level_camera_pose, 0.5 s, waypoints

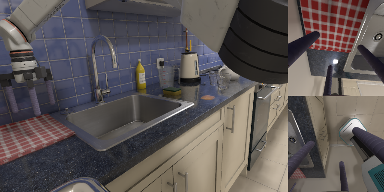R 327 49 555, 0 100 0, 100 0 -1, 116. L -384 169 568, 1 100 -1, 41 0 91, 116. Camera 1197, -2 27 96, 100 8 0
R582512389500600500600500499116 L404542392501600499541500591116

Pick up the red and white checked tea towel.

L398554392500600500527500596116
